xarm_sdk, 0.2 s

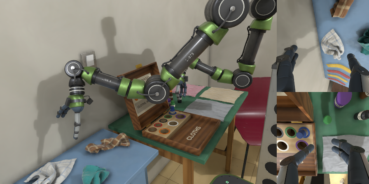R 416 12 896, 0 0 -100, 22 -98 0, 46, tips 0 -32 145, 12 31 147, -12 31 147. L 532 686 973, 33 34 -88, -94 6 -33, 126, tips 0 75 145, 12 -74 147, -12 -74 147. Base. Camera -220 949 1357, 69 -63 -34, -70 -71 -10
right.set_servo_cartesian([416.4, 12.2, 895.9, -179.7, 0.0, 12.8])
right.set_gripper_position(308)
right.move_thumb(0.0, -31.9, 145.2)
right.move_index(11.5, 30.8, 146.9)
right.move_middle(-11.5, 30.9, 146.8)
left.set_servo_cartesian([531.8, 685.8, 973.0, -159.2, 20.1, -86.4])
left.set_gripper_position(850)
left.move_thumb(0.0, 75.2, 145.4)
left.move_index(11.5, -74.1, 146.5)
left.move_middle(-11.5, -74.1, 146.5)
base.move(0.0, 0.0, 0.0)

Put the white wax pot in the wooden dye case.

right.set_servo_cartesian([438.1, -15.5, 896.3, -180.3, 0.2, 10.8])
right.set_gripper_position(357)
right.move_thumb(0.0, -35.7, 145.2)
right.move_index(11.5, 34.8, 146.9)
right.move_middle(-11.5, 34.9, 146.8)
left.set_servo_cartesian([532.1, 686.0, 972.8, -159.1, 20.2, -86.3])
